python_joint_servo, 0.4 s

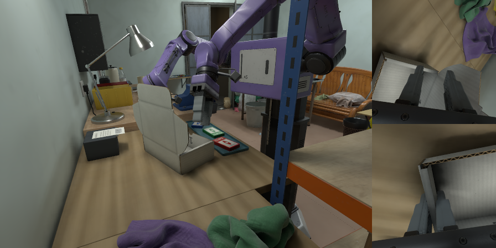R joints 112 1 40 65 -23 -72 51, 590 -48 40, 0 0 -100, -17 99 0, 13. L joints 149 6 27 108 -52 -58 18, 546 179 157, 41 34 -85, 79 34 51, 36. Torso joints 728. Base. Camera 850 636 340, -45 -83 -33, -86 50 -6
right.servo_j([1.952, 0.020, 0.703, 1.129, -0.406, -1.262, 0.895])
right.gripper.move(0.013)
left.servo_j([2.599, 0.097, 0.465, 1.887, -0.906, -1.006, 0.315])
left.gripper.move(0.036)
torso.move(0.728)
base.move(0.000, 0.000, 0.000)

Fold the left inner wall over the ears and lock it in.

right.servo_j([2.107, 0.082, 0.642, 1.451, -0.455, -1.085, 1.153])
right.gripper.move(0.009)
left.servo_j([2.603, 0.104, 0.462, 1.888, -0.897, -1.014, 0.303])
left.gripper.move(0.030)
